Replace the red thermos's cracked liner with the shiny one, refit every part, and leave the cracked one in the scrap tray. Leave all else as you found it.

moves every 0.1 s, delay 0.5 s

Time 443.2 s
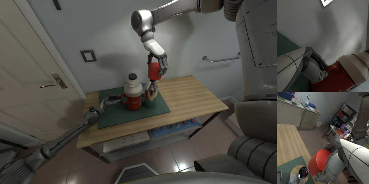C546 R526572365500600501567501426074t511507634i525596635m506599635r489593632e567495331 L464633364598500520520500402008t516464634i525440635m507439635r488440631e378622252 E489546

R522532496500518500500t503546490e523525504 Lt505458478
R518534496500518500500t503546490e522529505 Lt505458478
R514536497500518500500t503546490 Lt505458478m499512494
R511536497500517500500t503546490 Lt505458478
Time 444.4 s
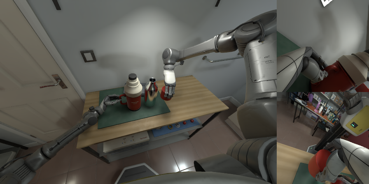C546 R551617362500600500488500401074t511507634i525596635m506599635r489593632e597524333 L464634364598500520520500402008t516464634i525440635m506439635r488440631e378622252 E489546

R500537499501518501500t502546490 Lt504458479
R500532499501515500500t502546490 Lt504458479
R499525499501511500500t502546490 Lt504458479
R499515499501507501500t502546490 Lt504458479
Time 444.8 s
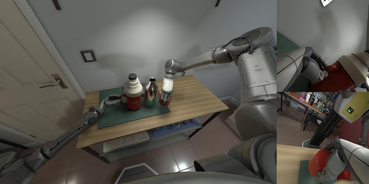C546 R551632362501600499465499406074t511507634i525596635m506599635r489593632e600532334 L464634364598500520520500402008t516464634i525440635m506439635r488440631e378622252 E489546

Rt502546490 Lt504458479
Rt502546490 Lt504458479
Rt502546490 Lt504458479
Rt502546490 Lt504458479
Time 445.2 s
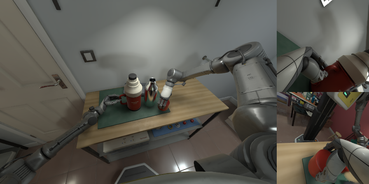C546 R551649362501600500442500419074t511507634i525596635m506599635r489593632e603545334 L464634364598500520520500402008t516464634i525440635m506439635r488440631e378622252 E489546

R500499499t502546490 Lt504458479
Rt502546490 Lt504458479
Rt502546490 Lt504459479
Rt502546490 Lt504459479r501507497
Rt502546490 Lt504458479
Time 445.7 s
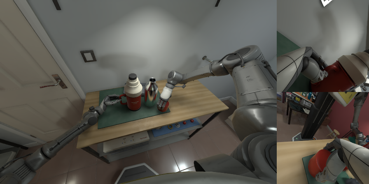C546 R551650362500600500440500420074t511507634i525596635m506599635r489593632e604546334 L464634364598500520520500402008t516464634i524440635m506439635r488440631e378622252 E489546

Rt502546490 Lt504458479
Rt502546490 Lt504458479r500506497
Rt502546490 Lt504459479
Rt500534495i498480499m500490499r501496500 Lt503459479i497521490
R499500499500501500500t500510500i499494500m500497500r500499500 Lt503458479
Rt500499500i500501500m500501500r500501500 Lt503459479r500505498
Lt503459479
Ri500501500m500501500r500501500 Lt503459479
R500498498t500501500i500501500m500501500r500502500 L500499499499500500500t503459479
R499492498t500498500i500503500m500504500r500504500 Lt503459479
R499480499t499495500i500507500m500507500r500507500 Lt502459479
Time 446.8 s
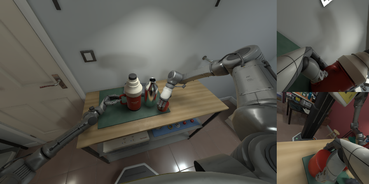C546 R551651362500600500439500421075t511506634i525596635m506599635r489594632e604546334 L464634364598500520520501402008t516464634i519440635m506439635r489440631e378622252 E489546

R499468499t499491500i500510500m500509500r500509500 Lt502459479
R498458499i500509500m500508500r500509500 Lt502459479i503522490
R495452498499501500500t499497500i500504500m500504500r500505500 Lt502459479
R489450497499504500500i500499500m500501500 Lt501459479
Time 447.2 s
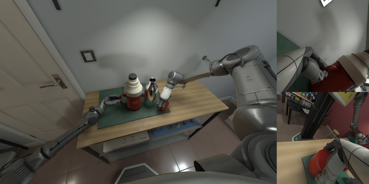C546 R551651362500600500439500421079t511504633i525598635m506600635r489595632e604545334 L464634364598500520520501402008t516464634i518440635m506439635r489440631e378622252 E489546

R485451496500507500500i500497500m500498500e501472493 Lt501459478i500521490
R480452495500511500500t500501500i500497500 Lt501459478
R476454495499514500500m500497500 Lt501459479i498520491
R473455494499516500500m500497500 Lt501459479i493517492
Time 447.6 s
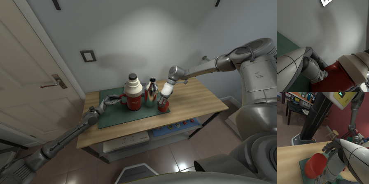C546 R550635362500600500439500421098t510495633i525609635m506610635r489606632e607534330 L464634364598500520520500402008t516464634i520440635m506439635r489440631e378622252 E489546

R471457494500516500500m500497500 Lt501458479
R470458493500515500500 Lt501458479i496519491
R470459493500515501500 Lt501459479i497520491
R469459493500516501500e493477494 Lt501459479
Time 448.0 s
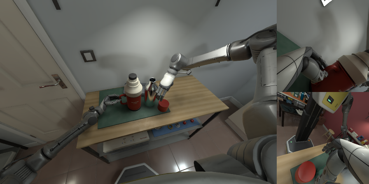C546 R544617361500600500431500428095t510496634i525606635m506609635r489606632e608525327 L464633364598500520520500402008t516464634i529440635m506439635r489440631e379623251 E489546

R469459494500516501500 Lt501459479
R467461496500515500500 Lt501459479i501522490
R464466500500515500500 Lt500459479
R459476508500516501500 Lt500459479
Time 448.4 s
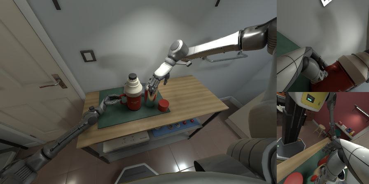C546 R530596359501600500414501448093t510497634i525606635m506606635r489606632e609512322 L464633364598500520520500402008t516464634i525440635m506439635r489440631e379623252 E489546

R456487516500516501500 Lt500459479i497519491
R455497521500515500500 Lt500459479i495518492
R458506520501515500500 Lt500459479
R470515514501516501500 Lt500459479
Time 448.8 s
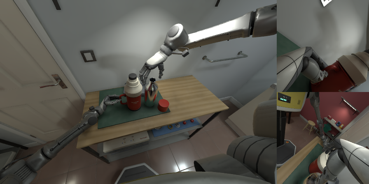C546 R516579357501600500405501470093t510497634i525606635m506606635r489606632e603502320 L464633364598500520520500402008t516464634i523440635m506439635r489440631e379623252 E489546

R484519508501514501500 Lt500459479i497520491m500513493
R495513503501508501500 Lt500459479i498521490
Lt500459479i497520490m499513493
R501501499 Lt500459479i496519491
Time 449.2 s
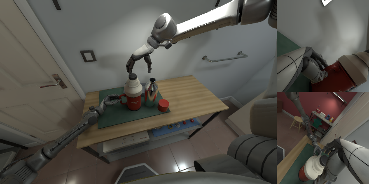C546 R497575365501600499400501493093t510497634i525606635m506606635r489606632e588497326 L464634364598500520520500402008t516464634i526440635m506439635r489440631e379623251 E489546

R501500499 Lt500459479i499521490
R501501499t500503500i500498500m500498500r500499500 Lt500459479
R501507499t501506500i500495500m500495500r500496500 Lt500459479i497519492
R502515499501500500500 Lt500459479i498520491
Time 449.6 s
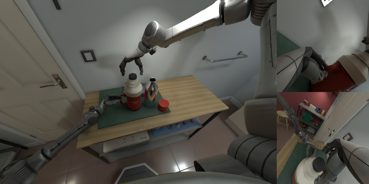C546 R490581368500600499400500510093t510497634i525606635m506606635r489606632e584497328 L464634364598500520520500402008t516464634i524440635m508439635r489440631e379623251 E489546

R502522499t501506500i500495500m500495500r500496500 Lt500459479
R501524499t501506500i500495500m500495500r500496500 Lt500459479i495518492
R501518499t501506500i500495500m500495500r500496500 Lt500459479i496519491
R501511498t501505500i500495500m500495500r500496500 Lt500459479
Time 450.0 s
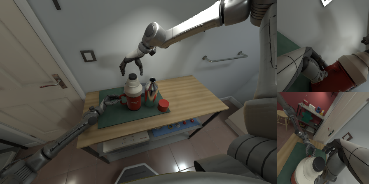C546 R490581369500600500400500510092t510497634i525605635m506606635r489606632e584498328 L464634364598500520520500402008t516464634i523440635m506439635r489440631e379623251 E489546

R500505498t501505500i500495500m500495500r500496500 Lt500459479i494518492
Rt501505500i500495500m500495500r500496500 Lt500459479
R501500499t500500501i500495500m500495500r500496500 Lt500459479
Ri499500500m500495500r500496500 Lt500459479i495519491
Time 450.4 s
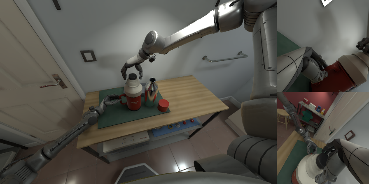C546 R491591369500600500400500510076t511506634i525598635m506598635r489601632e584503331 L464634364598500520520500402008t516464634i527440635m506439635r489440631e379623251 E489546

Rt500501500m501500500r500495500 Lt500459479i495519491
Rt501520498i499491499m500496499r500493500 Lt500459479
Rt503536493i499481498m500492498 Lt500459479
Rt504546488i499474496m499487497 Lt500459479
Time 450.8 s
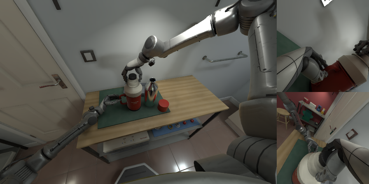C546 R491593369500600500400500510067t512510634i525593635m506592635r489596632e584504332 L464634364598500520520500402008t516464634i527440635m506439635r489440631e379623251 E489546

R500500499t504544489m500487498 Lt500459479
R499501498500499500500t504544488i498471496m500484498r500497500 Lt500459479
R499501498500498500500t504544488 Lt500459479i494520491
R500502498500496500500t504544487 Lt500459479
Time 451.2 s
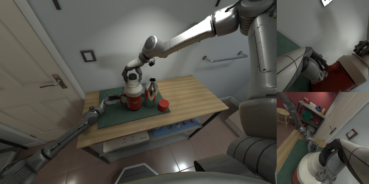C546 R491593369500600500400500510064t512511634i525592635m507591635r489589632e584504332 L464634364598500520520500402008t516464634i528440635m506439635r489440631e379623251 E489546

R500502498500492500500t504545487 Lt500459479
R500502498500485500500t504544487m500485497 Lt500459479m500512494
R500502498500477499500t504544488m500484497 Lt500458479r500504499
R500502498500467499500t503544488i499471495 Lt501458479i490519491
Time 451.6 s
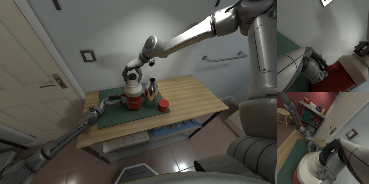C546 R491593369500600500400500509062t512513634i525591635m507591635r489586632e584505332 L464634364598500520520500402008t516464634i528440635m506439635r489440631e379623251 E489546

R500502498499458499500t503543488e477524517 Lt501458479m499511495
R500502498499451499500t503544488 Lt501458479
R500501497500447499500t503544488 Lt501458479i491520490r500505498
R500501497500446499500t503544488 Lt501457478
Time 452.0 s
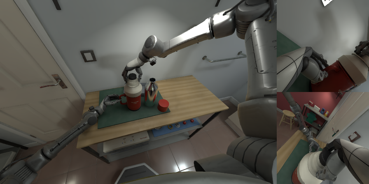C546 R491593369499600501400500494061t513514634i524592635m506591635r489585632e584510335 L464634364598500520520499402008t516465634i531441635m506440635r489440630e379623251 E489546

R501501497500445499500t503544488 Lt501458478i493521489
R501501497500445498500t503544488 Lt501458479i498521490m500512494
R501501498501445498500t503544488e444506502 Lt501458478
R501501498501446498500t503544488 Lt501458478
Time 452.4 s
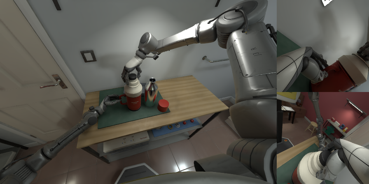C546 R491594369499600500417500444062t512513634i525592635m506591635r489585632e577517340 L464634364598500520520499402008t516465634i530441635m506440635r489440631e379623252 E489546

R502501498501446498500t503544488 Lt501458479
R502501499501446499500t503544488 Lt501458479
R502501499501446499500t502544488e473485491 Lt501458479
R502500499501446499500t502544488 Lt501458479
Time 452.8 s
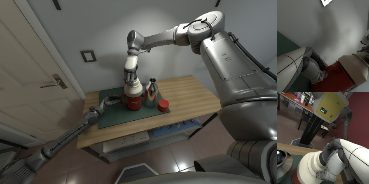C546 R491593369499600500494500400062t512513634i525592635m506591635r489585632e551523344 L464634364598500520520500402008t516464634i522440635m507440635r489440631e379623251 E489546

R502500499501446499500t502544487 Lt501458478
R502500500501446499500t502544487 Lt501458478
R503500500501446500500t502544488 Lt501458478
R502500500501446500500t502544488e512475492 Lt501458478
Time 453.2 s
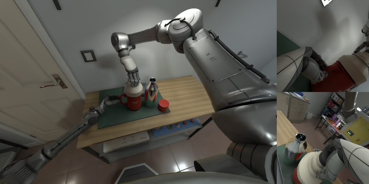C546 R491593369499600500568501426062t512513634i525592635m506591635r489585632e538519342 L464634364598500520520500402008t516464634i524440635m508440635r489440631e380623251 E489546

R502500500501447500500t502545487 Lt501458478m498512493
R501500500500447500500t502545487 Lt501458478
R501500500500447500500t502545487 Lt501458479
R502500500500447500500t502544487e539489496 Lt501458479
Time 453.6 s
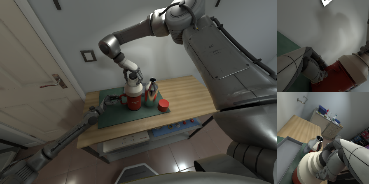C546 R491593369500600500599500489062t512513634i525591635m506591635r489585632e536511339 L464634364598500520520500402008t516464634i524440635m508440635r489440631e380623252 E489546

R502500499500447501500t502544487 Lt501458479
R501500499500447501500t502545487 Lt501458479i497520490
R501500499500447501500t502544487e551505497 Lt501458479
R501500499500448501500t501544488m501485497 Lt501458479m499512494
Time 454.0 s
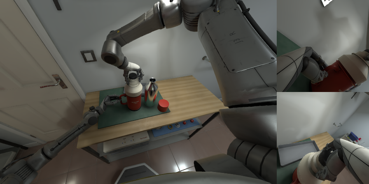C546 R491593369500600500569500572062t512513634i525591635m506591635r489585632e549500335 L464634364598500520520500402008t516464634i524440635m507440635r489440631e379623252 E489546

R501500499500451501500t501544488 Lt501458479
R500500499499459501500t501544487 Lt501458479
R500500500499470501500t501544487 Lt501458479
R500499500499484501500t501544487 Lt501458478
